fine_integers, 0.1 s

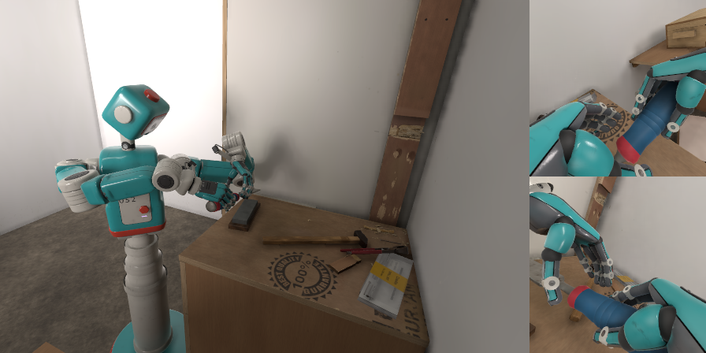R 343 232 158, -29 52 -80, 58 76 28, 24, tips 7 13 84, 15 49 85, 1 45 85, -9 38 81, -21 40 74. L 316 261 167, 34 -47 -81, -86 -50 -8, 51, tips 10 -1 82, 14 -62 82, 2 -62 83, -9 -62 80, -18 -61 71. Camera 939 61 472, -85 39 -36, 40 92 6
34258,23155,15771,-7372,-25172,-6116,2418,701,1326,8393,1508,4934,8540,114,4536,8510,-944,3841,8117,-2114,4013,7360,31616,26073,16673,23950,-14205,8199,5131,1022,-53,8170,1394,-6159,8248,226,-6188,8257,-853,-6192,7999,-1757,-6100,7123

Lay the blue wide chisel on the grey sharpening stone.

34172,23184,15721,-7391,-25148,-6127,942,262,3813,7694,1474,4019,8435,285,3969,8400,-836,3397,7937,-2038,3844,7343,30963,26738,18369,23950,-14204,8205,5109,1025,-68,8170,1389,-6147,8248,222,-6171,8257,-834,-6170,8015,-1790,-6301,7028
